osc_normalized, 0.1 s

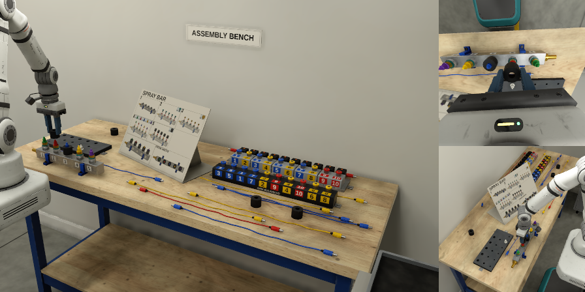R 408 134 145, -1 -1 -100, -3 100 -1, 35. Base. Camera -716 -1198 741, 82 43 -38, 47 -88 1

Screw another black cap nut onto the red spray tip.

[0.001, 0.002, -0.005, 0.000, 0.002, 0.014, 0.54, 0.000, 0.000, 0.000]
